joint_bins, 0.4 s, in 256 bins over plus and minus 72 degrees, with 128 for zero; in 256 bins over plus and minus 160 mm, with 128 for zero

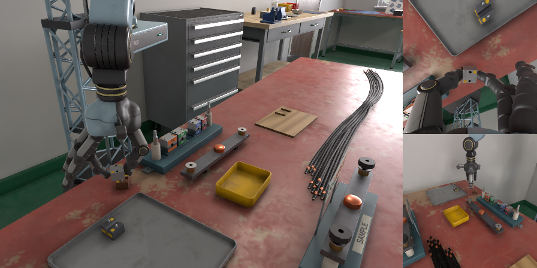R joints 47 49 -14 93 12 39 74, 439 -618 73, -4 -3 -100, -76 -64 5, 24, tips 0 -25 175, 30 105 171, 0 22 177, -30 106 171. Torso joints 491. Camera 812 -1107 477, -29 84 -47, 94 34 3

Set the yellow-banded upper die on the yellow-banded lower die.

140 138 140 102 114 140 91 16 128 126 128 128 126 129 128 131 129 128 122 131 128
